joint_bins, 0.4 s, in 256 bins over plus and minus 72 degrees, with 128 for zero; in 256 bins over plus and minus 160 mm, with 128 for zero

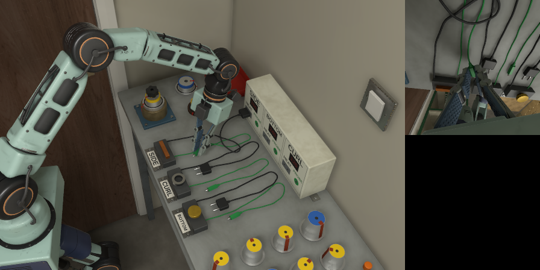R joints -42 47 -27 79 17 75 152, 491 214 59, -24 -15 -96, 66 -75 -5, 12. Torso joints 330. Camera 386 -609 1083, 9 64 -76, 99 -14 0

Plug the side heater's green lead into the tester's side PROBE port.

137 118 146 132 115 110 53 0 128
